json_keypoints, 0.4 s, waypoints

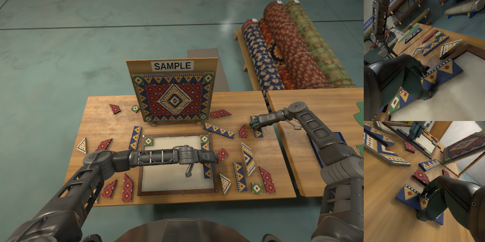R 473 -494 816, -1 0 -100, 1 100 0, 48, tips 15 15 124, 24 77 125, 6 78 126, -10 40 66. L 261 -147 826, 2 -12 -99, -4 99 -12, 48, tips 15 -14 125, 24 -77 125, 6 -77 125, -10 -42 56. Base. Head 0 69. Camera 216 0 1568, 36 0 -93, 0 -100 0
{"right": {"points": [473.3, -493.3, 935.8, 472.4, -527.6, 816.0, 472.8, -460.0, 815.7], "thumb": [14.8, 14.8, 124.4], "index": [23.7, 77.4, 125.5], "middle": [6.3, 77.6, 125.5], "ring": [-10.1, 40.2, 66.0]}, "left": {"points": [258.4, -132.9, 945.2, 259.7, -113.7, 822.0, 262.3, -180.7, 830.1], "thumb": [15.4, -14.1, 124.5], "index": [24.0, -76.8, 125.4], "middle": [6.2, -76.7, 125.5], "ring": [-10.1, -42.4, 55.9]}, "base": [0.0, 0.0, 0.000], "head": [-0.002, 1.199]}

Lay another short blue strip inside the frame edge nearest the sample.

{"right": {"points": [471.5, -492.5, 936.7, 471.8, -518.9, 817.0, 472.1, -468.6, 816.5], "thumb": [15.7, 29.7, 122.6], "index": [22.8, 70.2, 124.7], "middle": [6.3, 71.4, 123.8], "ring": [-10.1, 40.2, 63.0]}, "left": {"points": [258.4, -127.9, 965.2, 259.6, -105.0, 841.6, 262.4, -179.4, 850.5], "thumb": [15.1, -11.3, 124.5], "index": [24.0, -81.8, 125.4], "middle": [6.2, -81.6, 125.5], "ring": [-10.1, -41.4, 60.9]}, "base": [-0.1, 0.2, -0.001]}
